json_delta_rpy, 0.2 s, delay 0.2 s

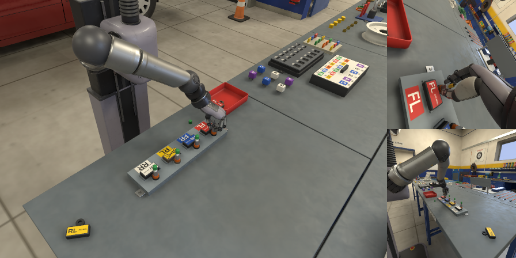R 450 22 903, 0 0 -100, 85 52 0, 10, tips 13 26 105, 20 49 106, 5 48 106, -8 34 56. Base. Camera 852 -548 1524, -49 55 -68, 72 69 4

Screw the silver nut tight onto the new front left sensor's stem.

{"arm": {"position": {"x": 0.3, "y": 0.0, "z": -0.5}, "rotation": {"roll": -0.3, "pitch": -0.1, "yaw": -20.9}, "grip": 0.00, "thumb": {"thumb_x": 0.3, "thumb_y": 4.6, "thumb_z": -1.2}, "index": {"index_x": -0.4, "index_y": -1.2, "index_z": -0.7}, "middle": {"middle_x": 0.0, "middle_y": -1.5, "middle_z": -0.4}, "ring": {"ring_x": 0.0, "ring_y": 0.0, "ring_z": -1.0}}}
